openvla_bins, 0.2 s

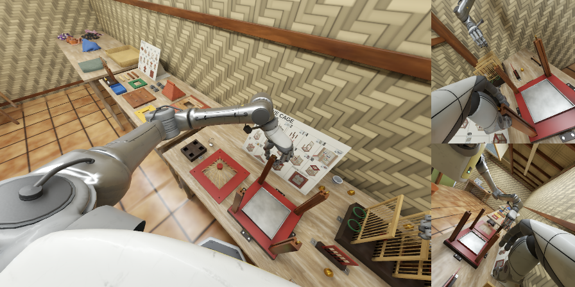R 524 233 335, -25 43 87, -70 -70 14, 44, tips 14 21 134, 25 81 135, 7 81 135, -11 81 131. L 232 65 586, 2 66 75, -79 -45 42, 19, tips 16 -33 135, 25 -67 137, 7 -69 137, -11 -82 131. Base. Camera 734, 0 -64 -77

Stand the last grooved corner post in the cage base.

128 128 128 128 128 128 108 128 128 128 128 128 128 128 128 128 128 128 128 128 128 128 128 140 142 9 128 125 127 128 128 128 128 128 128 128 128 128 128 128 128
